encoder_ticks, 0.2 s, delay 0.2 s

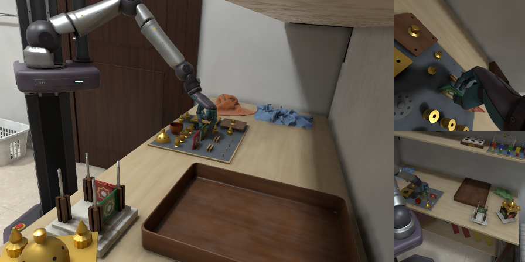R joints -89 65 -34 82 3 12 35, 372 531 68, 11 -14 -98, 79 62 0, 16, tips 15 32 124, 24 62 125, 6 62 125, -10 40 66, -21 39 59. Torso joints 735. Camera 1263 -113 472, -77 52 -37, 53 84 8
1041,2793,1656,2983,2087,2186,2444,16,15,32,124,24,62,125,6,62,125,-10,40,66,-21,39,59,735

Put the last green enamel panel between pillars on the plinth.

1040,2798,1656,2981,2088,2183,2446,11,15,36,124,24,58,125,6,58,125,-10,40,65,-21,39,59,735
